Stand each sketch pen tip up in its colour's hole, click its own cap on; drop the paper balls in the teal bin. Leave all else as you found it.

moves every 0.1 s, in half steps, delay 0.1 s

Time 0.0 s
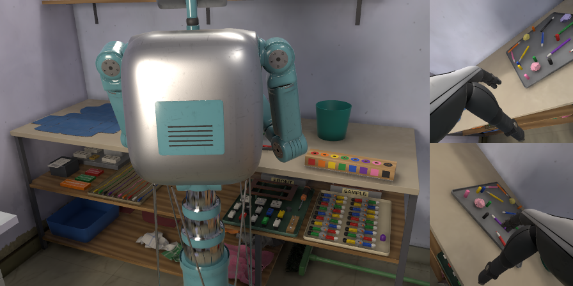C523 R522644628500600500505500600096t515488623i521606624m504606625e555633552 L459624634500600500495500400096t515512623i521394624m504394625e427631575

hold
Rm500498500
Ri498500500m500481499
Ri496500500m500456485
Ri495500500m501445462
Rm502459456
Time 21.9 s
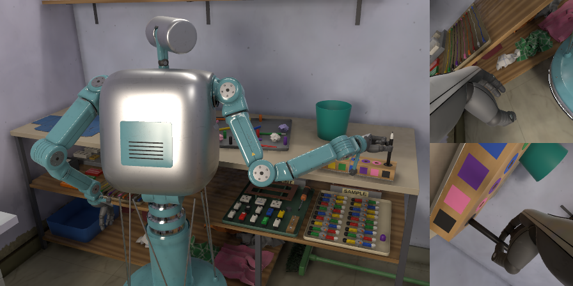C523 R652648578599508486514499599000t517535606i519555608m507545563e533661558 L371749621495597475481474405046t515484624i521423625m504423625e350640568

hold
R500500500
hold
hold
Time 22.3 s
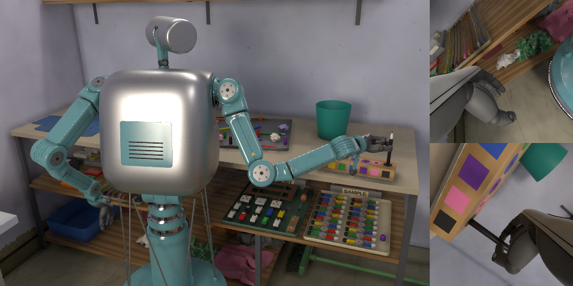C523 R652648578599509486514499599000t517535606i519555608m507545563e533661558 L371749621495597475481474405046t515484624i521423625m504423625e350640568

hold
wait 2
R502494501
R502490501
R500488500
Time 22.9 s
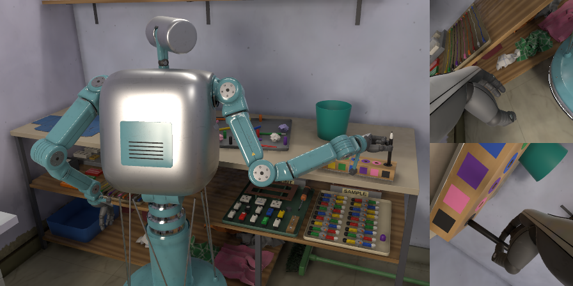C523 R652648578599509486514499599000t517535606i519554608m507545563e534661558 L371749621495597475481474405046t515484624i521423625m504423625e350640568

R500490500
R500494500
hold
hold
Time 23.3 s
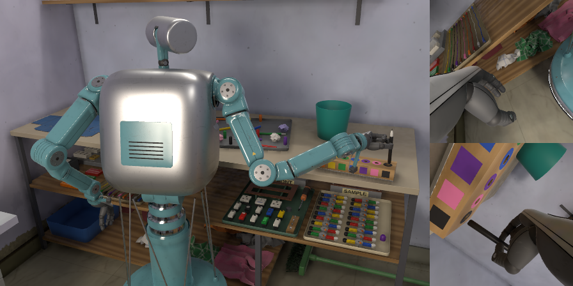C523 R652646578599509486514499599000t517535606i519554608m507545563e534660557 L371749621495597475481474405046t515484624i521423625m504423625e350640568

R500500500502500501500
R498502499505500503500
R498504499508500507500
R498506499
R500506500502500501500
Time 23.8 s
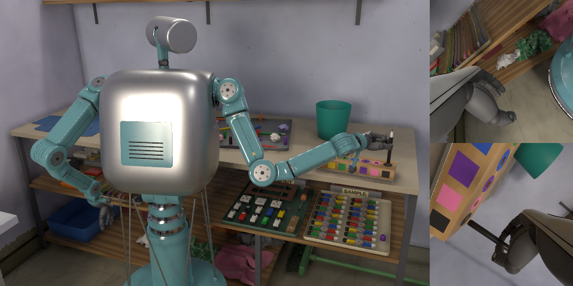C523 R651647578598512486514496599000t517535606i519554608m507545563e534660557 L371749621495597475481474405046t515484624i521423625m504423625e350640568

R500508500
R500508500
R500506500
R500506500
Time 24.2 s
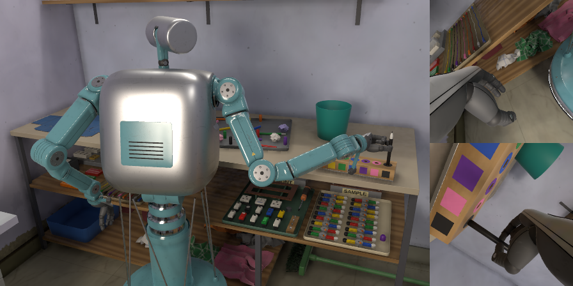C523 R651648578598512486514496599000t517535606i519554608m507545563e534661558 L371749621495597475481474405046t515484624i521423625m504423625e350640568

R500506500
R500506500
R500504500
hold
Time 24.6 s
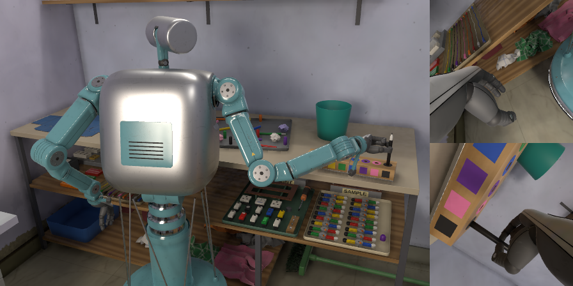C523 R651649578598512486514496599000t517535606i519554608m507545563e533661558 L371749621495597475481474405046t515484624i521423625m504423625e350640568

Rt503512495i504485488
hold
R500502500
R500510500
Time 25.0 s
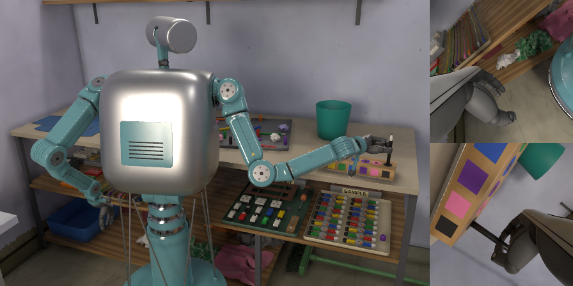C523 R651650578598512486514496599000t518534606i519554608m507545563e533661558 L371749621495597475481474405046t515484624i521423625m504423625e350640568

R502518501
R502524501
R500526500t501509497i502489492
R499522502t500503499i501496498
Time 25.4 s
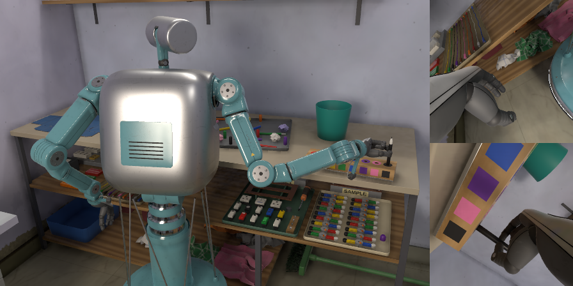C523 R652654578598512486514496599000t518534606i519554608m507545563e533661559 L371749621495597475481474405046t515484624i521423625m504423625e350640568

R500516500t500499500i499500500
Ri499501500
Rt500498499i499502499
Rt500497500i500502499
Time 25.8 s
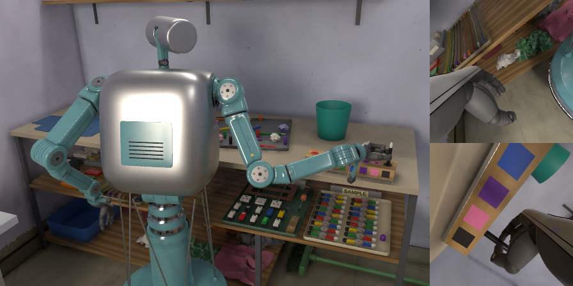C523 R652656578598512486514496599003t518533607i519556609m507545563e532662560 L371749621495597475481474405046t515484624i521423625m504423625e350640568

Rt500496501i499503500
Rt500497500i500503500
Rt500500499i500504500m500499505
Rt500503500i500503500m500498507
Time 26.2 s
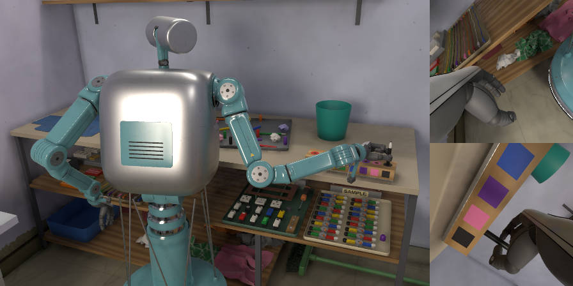C523 R652656578598512486514496599008t518529606i518560608m507544564e532662560 L371749621495597475481474405046t515484624i521423625m504423625e350640568

R496500502t499500500i499505500m500498508
R480494507t499498500i499504500m499500506
R462488510501500503500m499501504
R455484517502498513500
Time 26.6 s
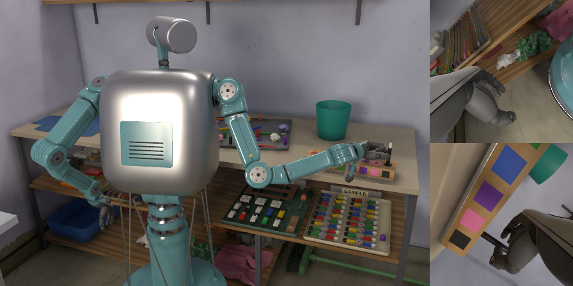C523 R647655579598513486514496599010t517529606i517565608m506543573e528663559 L371749621495597475481474405046t515484624i521423625m504423625e350640568

R455482525504496521500m500500502
R452482534504496528500e490500497
R447484543507494532500
R445488549507494535500
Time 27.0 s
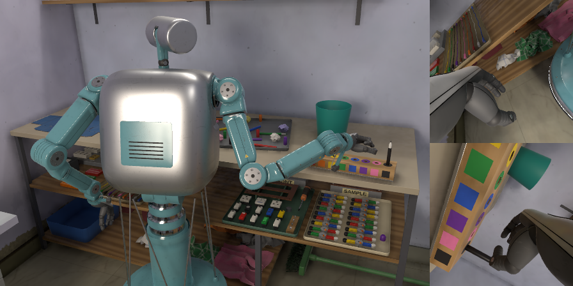C523 R638652586595529490512495599011t517528606i517565608m506543574e526663557 L371749621495597475481474405046t515484624i521423625m504423625e350640568

R444492551506492536500
R443494552505490535500
R442496554505488535500e521492496
R442496554505488535500e524492498
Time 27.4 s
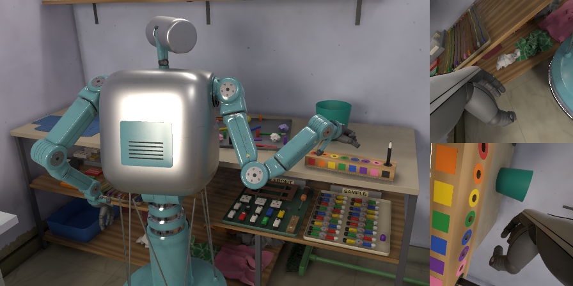C523 R624651598583555498507494600011t517528606i517565608m506543574e528661556 L371749621495597475481475405046t515484624i521423625m504423625e350640568

R444498555505486535500e528488496
R443498557503484534500e532486498
R440498558501482533500
R439500559500480532500
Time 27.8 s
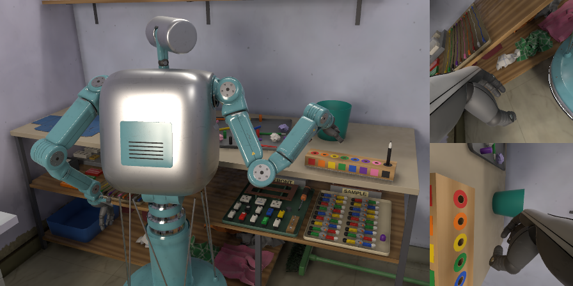C523 R612652610569573506499492600011t517528606i517565608m506543574e532660555 L371749621495597475481474405046t515484624i521423625m504423625e350640568

R439502559501478531500
R437502563501478531500
R435502566499476530500
R434504568498474527500
